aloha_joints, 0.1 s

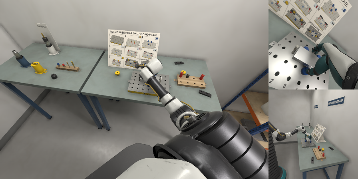R joints 14 31 87 5 -74 45, 486 -501 70, 0 0 -100, 70 -72 0, 68, tips 15 4 125, 24 88 126, 7 87 126, -10 42 59, -22 40 54. Torso joints 441. Base. Head -35 50. Camera 54 -50 679, 52 -37 -77, -58 -81 0
[0.241, 0.548, 1.518, 0.087, -1.294, 0.791, 0.71, 0.015, 0.004, 0.125, 0.024, 0.088, 0.126, 0.007, 0.087, 0.126, -0.010, 0.042, 0.059, -0.022, 0.040, 0.054, 0.441, 0.000, 0.000, 0.000, -0.619, 0.879]

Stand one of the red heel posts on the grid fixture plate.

[0.244, 0.558, 1.535, 0.097, -1.313, 0.792, 0.57, 0.015, 0.016, 0.125, 0.024, 0.077, 0.126, 0.007, 0.075, 0.125, -0.010, 0.040, 0.066, -0.021, 0.039, 0.060, 0.441, 0.000, 0.000, 0.000, -0.618, 0.879]
